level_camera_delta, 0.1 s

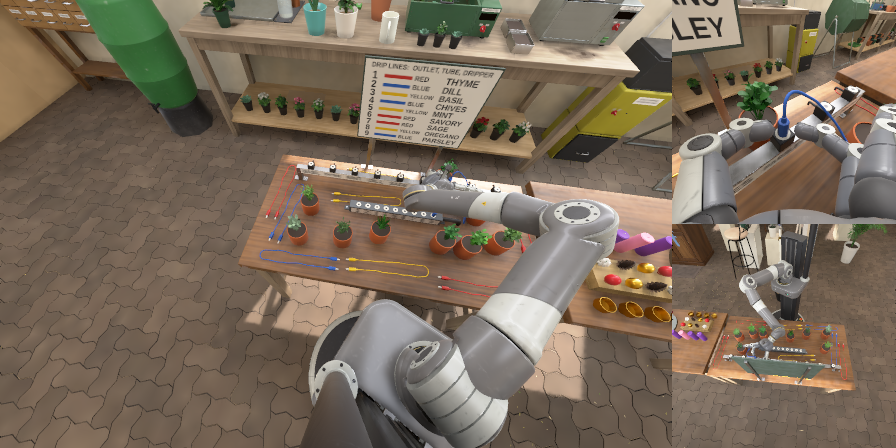R 478 731 618, 72 36 60, 65 -3 -76, 25, tips 0 -25 158, 30 121 160, 0 23 160, -30 125 157. Base. Head 35 61. Camera 858, 0 87 49, 100 0 0

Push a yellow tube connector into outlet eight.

R486493492500500500499t500500500i500504497m500500500r500500500 B500500500
